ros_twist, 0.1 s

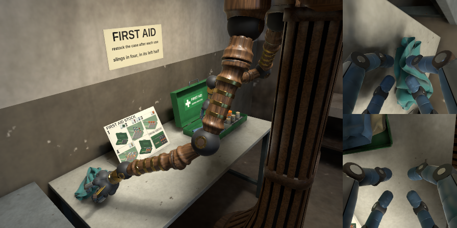R 398 -137 998, 0 0 -100, -49 87 0, 45, tips 0 -32 179, 32 0 179, 0 32 179, -32 0 179. L 692 611 848, 74 19 -64, 26 80 54, 36, tips 0 28 179, 28 0 179, 0 -27 179, -28 0 179. Base. Camera -231 1122 1678, 56 -73 -40, -81 -59 -5

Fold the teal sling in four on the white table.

right_twist: {linear: {x: 0.000, y: 0.000, z: 0.000}, angular: {x: 0.00, y: 0.00, z: 0.00}}
right_gripper: {position: 0.045}
right_thumb: {thumb_x: 0.000, thumb_y: 0.000, thumb_z: 0.000}
right_index: {index_x: 0.000, index_y: 0.000, index_z: 0.000}
right_middle: {middle_x: 0.000, middle_y: 0.000, middle_z: 0.000}
right_ring: {ring_x: 0.000, ring_y: 0.000, ring_z: 0.000}
left_twist: {linear: {x: 0.043, y: 0.013, z: -0.018}, angular: {x: 0.00, y: 0.00, z: 0.00}}
left_gripper: {position: 0.036}
left_thumb: {thumb_x: 0.000, thumb_y: 0.000, thumb_z: 0.000}
left_index: {index_x: 0.000, index_y: 0.000, index_z: 0.000}
left_middle: {middle_x: 0.000, middle_y: 0.000, middle_z: 0.000}
left_ring: {ring_x: 0.000, ring_y: 0.000, ring_z: 0.000}
cmd_vel: {linear: {x: 0.000, y: 0.000}, angular: {z: 0.00}}
